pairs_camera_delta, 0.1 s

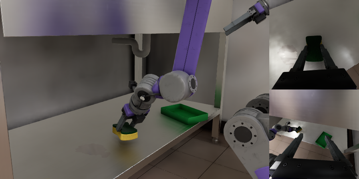R 366 -232 1011, -79 52 33, 37 -4 93, 80. L -34 138 943, -32 58 75, 88 -10 46, 44. Camera 612, 1 -97 -23

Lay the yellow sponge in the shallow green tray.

R: position x=+0 y=+0 z=+0 | L: position x=-35 y=+8 z=-13 rotation rx=+0.1 ry=+0.0 rz=-0.1 grip=-1
